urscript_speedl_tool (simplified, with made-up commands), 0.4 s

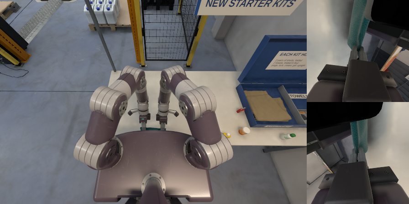R 64 850 233, 0 80 -60, 1 60 80, 8. L -66 852 241, 0 80 -59, -2 -59 -80, 8. Base. Head 0 62. Camera 1755, 0 88 47, 100 0 0

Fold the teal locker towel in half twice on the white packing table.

right: speedl(in_tool([0.000, 0.019, 0.014, 0.26, 0.01, 0.00]), a=5)
right: rq_move(240)
left: speedl(in_tool([-0.001, -0.018, 0.015, -0.26, 0.00, -0.01]), a=5)
left: rq_move(237)
set_base([0.000, 0.000, 0.000])
set_head([0.00, 0.00])
